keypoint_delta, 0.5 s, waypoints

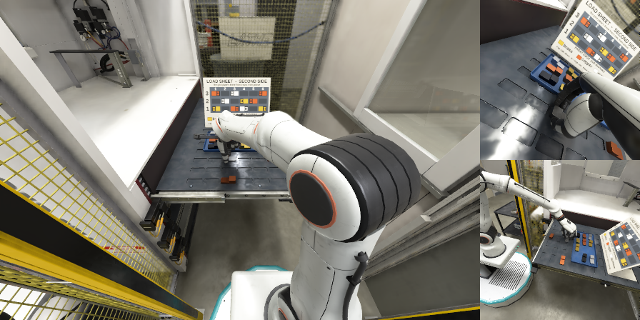R -69 528 614, -1 100 2, -1 -2 100, 30, tips 21 41 176, 33 92 178, 9 92 178, -14 60 80, -31 60 73. Base. Head 0 42. Camera 562, 0 67 74, 100 0 0

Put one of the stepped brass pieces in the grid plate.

R499456526500501497501500506t500498500i500502500m500502500r500497509l500497507 B500500500
